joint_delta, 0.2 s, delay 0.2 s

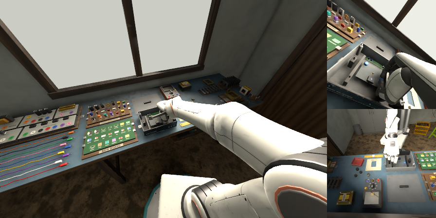R joints -24 -10 136 -13 15 7, 498 207 20, 6 2 -100, 93 35 7, 0, tips 23 51 154, 26 79 156, 9 62 90, -14 58 81, -31 59 73. Torso joints 338. Base. Head 4 45. Camera 21 163 606, 70 5 -71, 8 -100 0

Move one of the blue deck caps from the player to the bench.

R501493496505511490500t505525486i505477485m500501499r500503498l500500499 B500500500 E500500
